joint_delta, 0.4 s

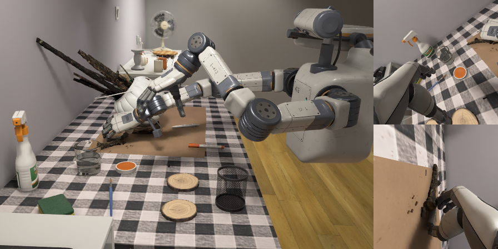R joints 85 13 -107 36 -131 36 -165, 723 -198 14, 36 -56 -75, 88 46 8, 40, tips 14 23 124, 20 77 125, 4 79 125, -12 77 122, -28 79 109. L joints 87 24 -53 86 52 -102 46, 545 93 211, 0 0 -100, -100 0 0, 96, tips 15 12 123, 21 -106 124, 4 -106 125, -13 -107 122, -28 -104 102. Torso joints 406. Camera 539 1021 507, -7 -94 -33, -100 6 3

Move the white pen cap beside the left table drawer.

R499500501499499498500480t501508499i500492499m500492500r500493500l500493500 L500500500499500500500500
